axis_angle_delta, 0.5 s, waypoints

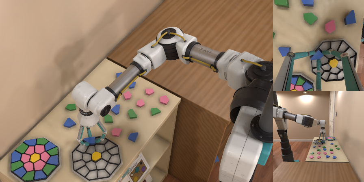R 577 -20 31, 0 1 -100, -72 69 0, 29, tips 0 -20 199, 18 11 199, -19 11 199. Base. Camera 54 676 1418, 26 -57 -78, -90 -43 1

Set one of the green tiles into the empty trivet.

position: 0.0 0.0 -0.1; rotation: 0.45 -0.86 -0.23 0.1; gripper: 3.6; thumb: 0.0 -0.5 0.1; index: 0.4 0.1 0.1; middle: -0.3 0.2 0.0
base: 0.0 0.0 0.0
